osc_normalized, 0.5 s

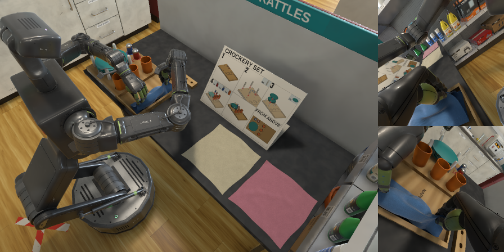R 500 4 866, 0 -7 -100, -6 100 -7, 0, tips 14 40 125, 21 52 126, 4 51 126, -13 47 121, -28 49 109. L 322 -26 873, 1 -25 -97, -7 97 -25, 0, tips 15 -39 125, 22 -49 125, 4 -49 126, -13 -47 122, -28 -49 109. Base. Camera 21 -759 1753, 37 44 -82, 76 -65 0

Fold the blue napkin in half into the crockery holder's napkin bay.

[-0.001, 0.026, -0.041, -0.030, -0.007, 0.001, 1.00, 0.000, 0.000, 0.000, 0.000, 0.000, 0.000, 0.000, 0.000, 0.000, 0.000, 0.000, 0.000, 0.000, 0.000, 0.000, -0.003, 0.052, -0.046, 0.018, 0.002, 0.001, 1.00, 0.000, 0.000, 0.000, 0.000, 0.000, 0.000, 0.000, 0.000, 0.000, 0.000, 0.000, 0.000, 0.000, 0.000, 0.000, 0.000, 0.000, 0.000]
